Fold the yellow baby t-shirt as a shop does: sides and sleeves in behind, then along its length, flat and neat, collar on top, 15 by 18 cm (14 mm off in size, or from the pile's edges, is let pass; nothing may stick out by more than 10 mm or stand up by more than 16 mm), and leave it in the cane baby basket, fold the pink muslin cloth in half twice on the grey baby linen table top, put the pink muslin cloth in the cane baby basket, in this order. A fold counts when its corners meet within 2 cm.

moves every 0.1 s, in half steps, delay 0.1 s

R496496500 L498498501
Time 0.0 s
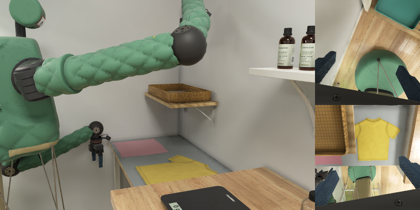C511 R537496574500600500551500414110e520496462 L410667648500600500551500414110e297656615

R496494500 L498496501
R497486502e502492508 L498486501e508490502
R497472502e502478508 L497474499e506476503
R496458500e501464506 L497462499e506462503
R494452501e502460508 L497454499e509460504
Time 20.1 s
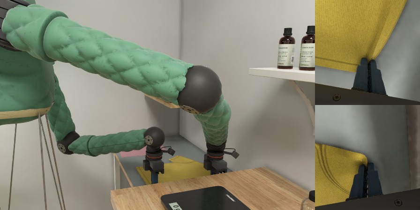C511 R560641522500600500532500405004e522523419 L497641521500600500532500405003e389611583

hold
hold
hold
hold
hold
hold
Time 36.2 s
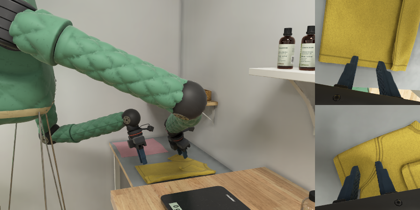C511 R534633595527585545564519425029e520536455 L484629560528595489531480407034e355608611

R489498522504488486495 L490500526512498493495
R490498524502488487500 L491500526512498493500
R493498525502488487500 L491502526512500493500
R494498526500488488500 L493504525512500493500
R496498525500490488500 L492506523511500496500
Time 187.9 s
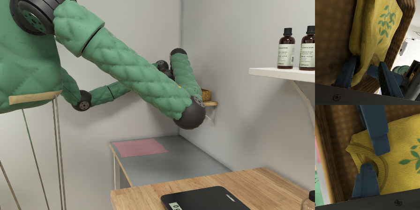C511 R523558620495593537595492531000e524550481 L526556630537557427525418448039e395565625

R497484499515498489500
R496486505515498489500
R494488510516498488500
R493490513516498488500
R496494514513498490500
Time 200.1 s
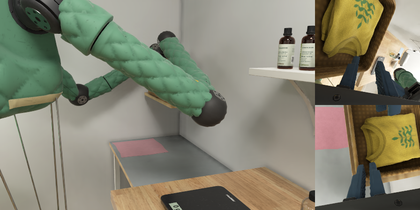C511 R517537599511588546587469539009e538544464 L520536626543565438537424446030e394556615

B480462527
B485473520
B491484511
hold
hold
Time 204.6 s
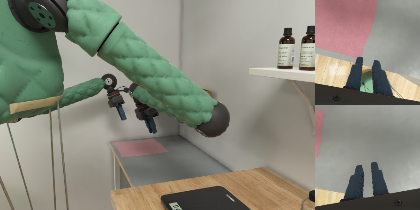C511 R496598576533594513566487426015e540551459 L455593619536593494539480410018e318573590

R516560525516522491500e474528510 L489552485512504505500
R520554535515520494500 L490556483512506505500
R521554546515518494500 L490556483512506505496
R522550552515516494500 L493552483512506505495
R523548561513516495500 L494552485512504505500
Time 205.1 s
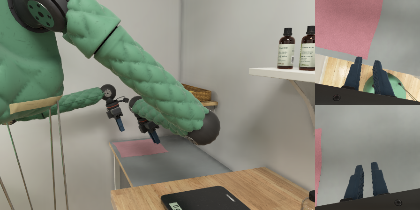C511 R501614585542589518551493414015e533558461 L453607615532595503535491407018e314575587

R525544564513516495500e466518549 L496550484511504503500
R523542570511514496500e465512556 L497548486508504502500
R523540574508512498500e463510565 L497548486506504503500
R522536580505512502500e457508575 L496550489
R518534581504510503500e456504580 L497550490503500501500
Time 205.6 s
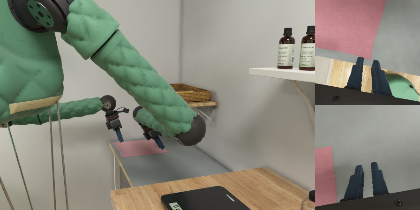C511 R507626603548586519539499408015e525563473 L452621612529595509532499405016e312577583

R515530583502508503500e451498585 L498548492
R513530584500508504500e448494591 L498544492
R509522577 L497534495
R507514570499504503500 L499528494
R504508553498502505500 L500518496
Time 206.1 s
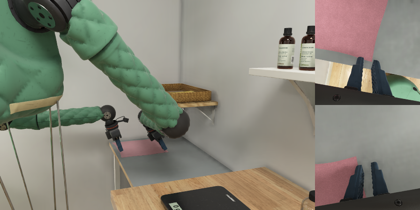C511 R511634624547587516532500405015e514562492 L451633611529595510532500405016e311580579

R503502537 L501512497
R501498518 L501504497
hold
hold
hold
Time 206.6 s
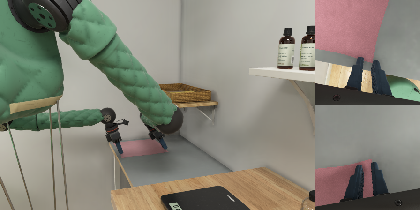C511 R512635631545588515532500405015e509561500 L451635611529595510532500405016e312581578

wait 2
R501498497 L501498497
R504498495 L504498495
hold
R503496496 L503496496
hold
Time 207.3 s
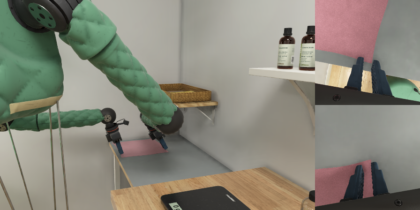C511 R512636631545588515532500405015e509561500 L452636611529595510532500405016e312581578

hold
R503500501 L503502501
R505504502 L507506501
R511508503 L512510500
R511510503 L513512502
R511510503 L511512503
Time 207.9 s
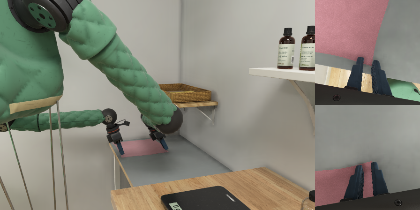C511 R513637632545588515532500405015e508561501 L453637611529595510532500405016e314581578

R508506502 L508508502
R503502501500500500500 L504504500
hold
L501496497
hold
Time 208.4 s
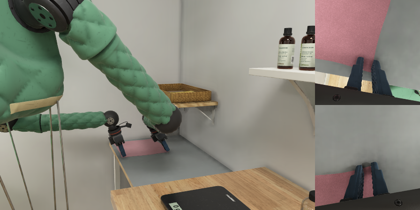C511 R515639633545588515532500405015e507561502 L455640612529595510532500405016e316582578

hold
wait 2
R503500498 L502500499
R503502498
R503502498
R502502499
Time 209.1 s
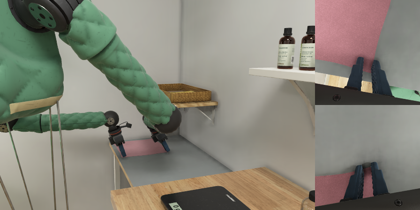C511 R515640633545588515532500405015e507561502 L455640612529595510532500405016e316582578

R503502498 L501498497
L501500497
R503504496
R501504497500500500497 L500500500500500500497
L500500500500500500507
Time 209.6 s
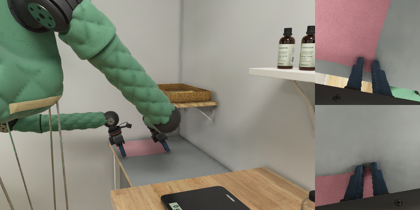C511 R515640633545588515532500405015e507561503 L455640612529595510532500405016e316582578

R502504499500500500495 L500500500500500500506
R500502500 L500500500500500500507
R500504500498500501497 L499500503500500500505
R500504500 L499500503500500500506
R502504499500500500500 L498500501500500500506
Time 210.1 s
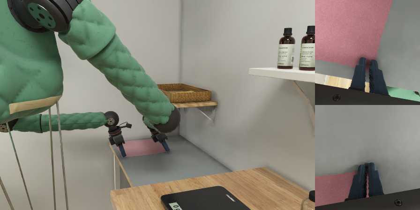C511 R515640634545588515532500405005e506561503 L455640613530595509532500405008e316582578

R500502500 L498500501
R499502498500500500497 L500502500500500500497
R500504500 L498502501
R500504500 L498502501
R498502501 L498500501
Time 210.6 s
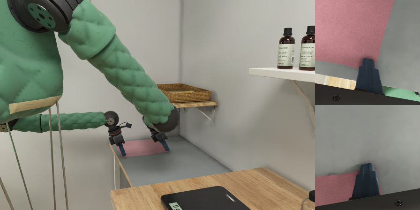C511 R515640635545588515532500405000e506560504 L455640614530595509532499405000e316582578

L498502501501500502500
hold
hold
R501504497
hold
R500502496 L499500498
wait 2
R498496497 L499494498
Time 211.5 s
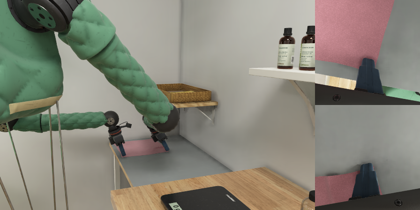C511 R515640635545588515532500405000e505560505 L455640614529595510532500405000e316581578

R498490497 L499488498
R499484498 L501484497
R499484498500500500525 L500484496500500500525
R495486503 L497488499
R490490506500500500540 L496492505500500500540
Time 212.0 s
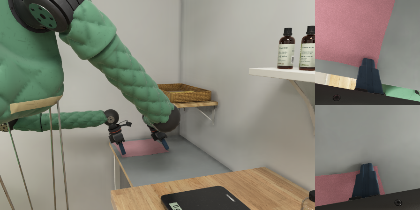C511 R515638635545588515532499405000e506560504 L455638614529595509532500405001e316581579

R485494511501500502536 L495496507500500500530
R485498511 L495498507
R492502507 L497502504
R498502501 L500504500
R503504496 L501504497
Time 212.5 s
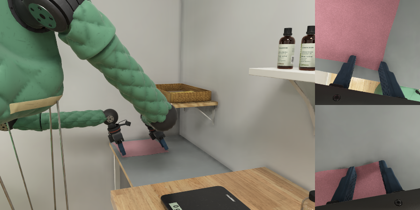C511 R512638638544588515532500405042e504560507 L454638616529595509532499405042e315580579

R500504496 L501504497
hold
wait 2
R501498497 L501498497
R503500496 L505500497
R504502495
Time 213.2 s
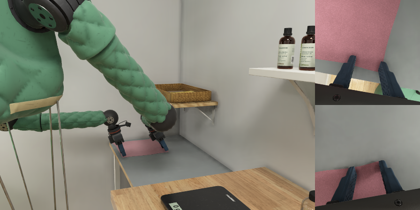C511 R512639638544588515532500405042e503560507 L454640616529595509532499405042e315581579

R505502497 L503498498
R503502498
R502502499 L502500499
R501504497
hold
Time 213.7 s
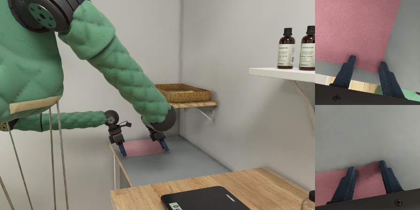C511 R513640638544588515532500405042e503560507 L455640616529595509532499405042e316581579

R501502497500500500495 L501498497502500499495
L501500497
R501504497 L501500497500500500500
hold
L501500497
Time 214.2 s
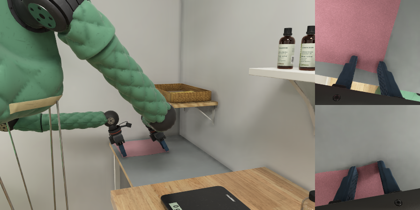C511 R513640638544588515532500405037e503560507 L455640616530595510532500405037e316581579

R501502497
R501502497500500500495 L501500497500500500495
hold
L501502497
hold
R500504496500500500495 L501500497500500500495
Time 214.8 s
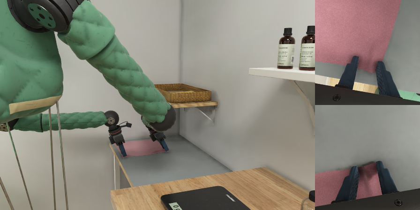C511 R513640638545588515532500405032e503560507 L455640616530595510532500405032e316581579

hold
hold
hold
R500502496500500500495 L501502497500500500495
hold
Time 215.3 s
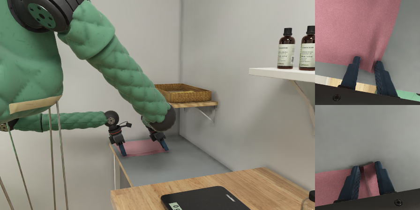C511 R513640638545588515532500405023e503560507 L455640616530595510532500405023e316581579

R501504497
L501500497
R500502496501500502495 L501500497500500500495
hold
R501504497
hold
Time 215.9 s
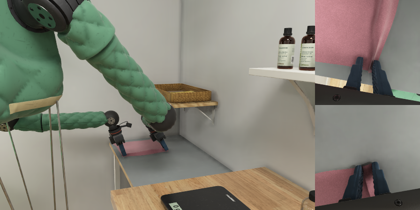C511 R513640638545588515532500405018e503560507 L455640617530595510532500405018e317581579

R500502496500500500495 L501502497500500500495
hold
hold
R499504498 L500500496
R499504498500500500497 L500500496500500500496
R500504496500500500505
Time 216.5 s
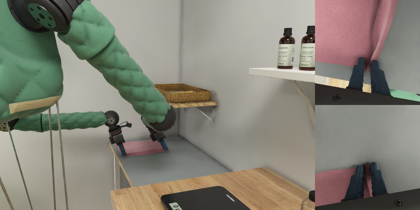C511 R513640638545588515532500405011e503560507 L455640616530595510532500405008e317581579

R500504496500500500508 L499502498
hold
R500502496500500500505 L501502497500500500497
L501500497
R501504497 L499500498500500500505
R501504497499500503505
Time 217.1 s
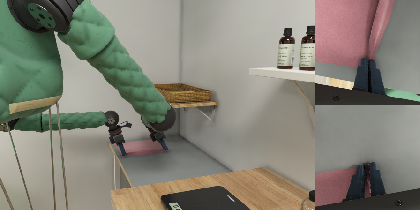C511 R513640638545588515532500405010e503560507 L455640616530595510532500405002e316581579

L501502497500500500497
R500502496500500500500
hold
L499500498
R501504497
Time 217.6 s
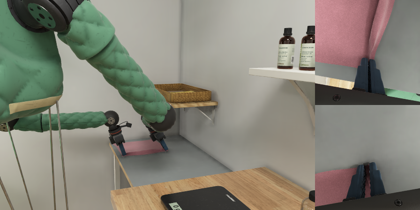C511 R513640638545588515532500405009e503560507 L455640616530595510532499405002e316581579

hold
L501502497501500502505
R500502496
hold
R501504497
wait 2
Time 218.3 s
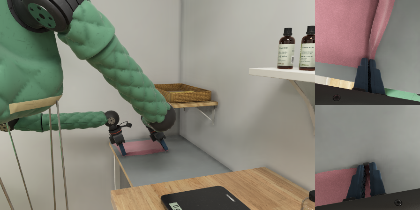C511 R513640638545588515532500405009e503560507 L455640616529595510532500405002e317581579

hold
R500502496501500502490 L498498497500500500490
R500500496
R500498496500500500500 L501496497
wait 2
R498496497 L498494497
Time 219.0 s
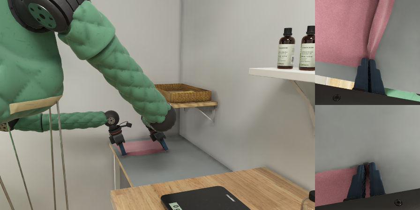C511 R513640638545588515532500405008e503561507 L455640616529595510532500405002e317581579

R500494496 L500492496
R500492496 L500492496
R501490493 L501490493
R500488491 L501488493
hold
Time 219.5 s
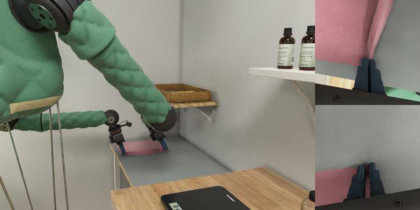C511 R513639637545588515532500405008e503561506 L455639616529595510532500405002e316581579

hold
hold
R506496485 L505496484
R509496472 L508496470
R514498460503500501500 L512498461503500501500
R512496456 L515496457
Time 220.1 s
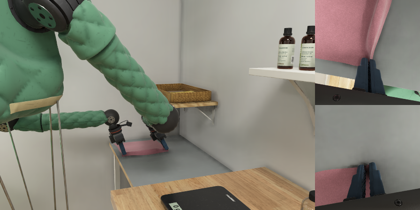C511 R514638634545588515532500405008e506561503 L456638613529595510532500405002e316582578

R518496451503500501500 L516496452503500501500
R517496449e525506463 L517496449
R520498445502500499500e528504459 L517498445503500501500
R520496443503500498500e527504455 L518500442
R520498438504502500500 L520498438503500501500
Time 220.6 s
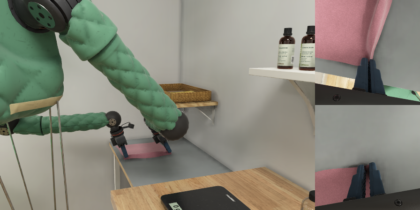C511 R518638622545588517532502405008e513564490 L460638601529595512532502405002e319585573

R521498435 L522496437
R523498432503500501500 L522496433504500503500
R523496432 L522498433
R522498430503500501500e528500440 L522498433504500503500
R522498433504500500500e529496442 L522498433
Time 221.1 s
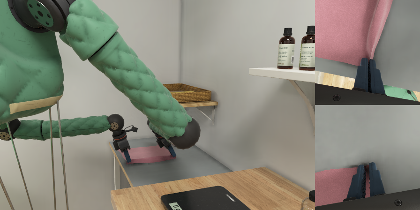C511 R523638606545587519532505405008e521566473 L465638585528595514532505405002e324589567

R522498433 L522496433503500501500
R521498435503500501500 L521496435503500501500
R520496438503500501500 L521496435504502500500
R518498439503500501500 L518498442
R519496444e519490452 L517498445503500501500
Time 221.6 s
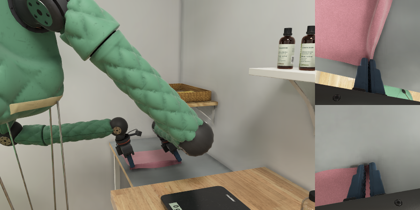C511 R529638589544587522532508406008e528565455 L471638568527595517532508405002e330593559

R516498447502500499500e518490455 L514498448
R513498454503500498500e513492463 L513496454503500501500
R512498456e510494465 L510498457
R511496462e508492470 L509496463
R509498467e508494477 L509498467
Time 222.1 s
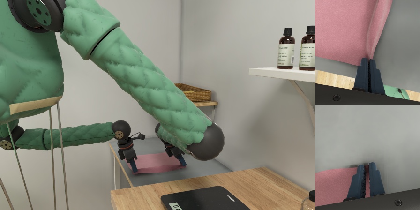C511 R534638576545586524532510406008e532563442 L475638555526595519532510406002e335596553

R504496482 L505496481
hold
R497496502501502502500
hold
R497496499502500499500
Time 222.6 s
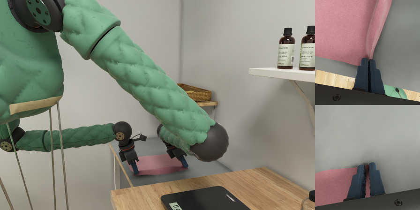C511 R535638572544586524532510406008e534562438 L476637551526595518531510406002e336597550

hold
hold
hold
L497498499
R497498502 L496498500
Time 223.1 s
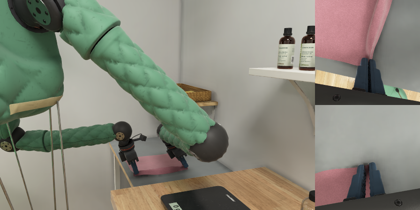C511 R535638572545586525532511406008e534562437 L476637551526595518531510406002e336597550

hold
R496496500 L496498500
hold
R497496499
hold
R498492501499500498500 L497492502
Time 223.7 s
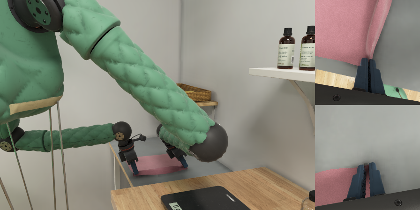C511 R535638572545586525532511406008e534562438 L476638551526595518531510406002e336597550

R497484504499500494500 L496484505498500497500
R495478507497502490500 L495476507497500495500
R492474511497502486500 L492472511496500493500
R492474514496502484500 L493470516493500492500
R491474517496500484500 L490470519492500491500
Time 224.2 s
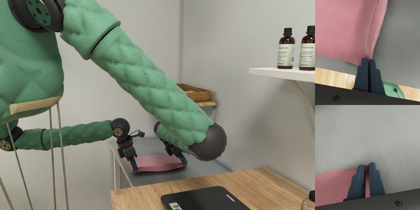C511 R534634574551583523532506405008e533562440 L475633553530594516532506405002e334596552

R490474519496500484500 L489470522492500491500
R491470521495500482500 L487470526492500491500
R490470524495500482500e495498549 L489466529491500492500
R488472527493500483500e494496554 L487468530491500492500
R487472530491500484500 L486470536491500492500
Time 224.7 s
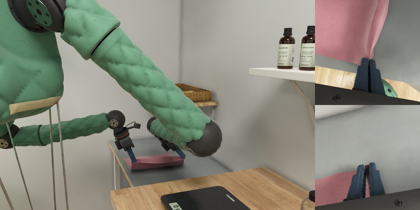C511 R532627579563576519532497405008e532563448 L473626560537592509532497405002e329595555

R485472534490500487500 L483470539491500492500
R482474538490500487500 L482472545489500492500
R484476541490500490500 L480476550487500493500
R482486545489500492500 L479484553487500493500
R483500547486500496500e477498573 L480500555488500495500
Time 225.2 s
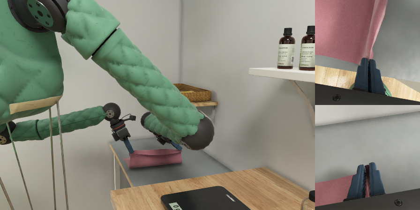C511 R529622589570570512531485406008e529562462 L469619571543590500532485406002e322592561

R482508545486500499500e474498572 L481512552487500498500
R485514538488500502500e471500567 L483518547486500499500
R486518536487502505500 L482520542487500498500
R489520529485502506500 L485524534487502498500
R488518527485504506500 L487524530487502501500
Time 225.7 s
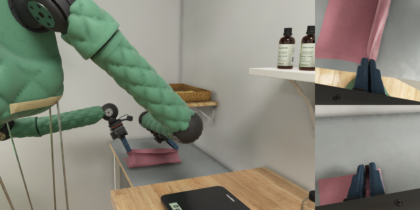C511 R525626600570572503531474408008e523562478 L465624584545589490531474409002e317588566

R490518524486504508500 L489524529488502502500
R489520522487504510500 L490526526489502501500
R494520517487504510500 L490526524489502501500
R493520516487504510500 L492524518489502501500
R496520514489504509500 L493522516490502503500
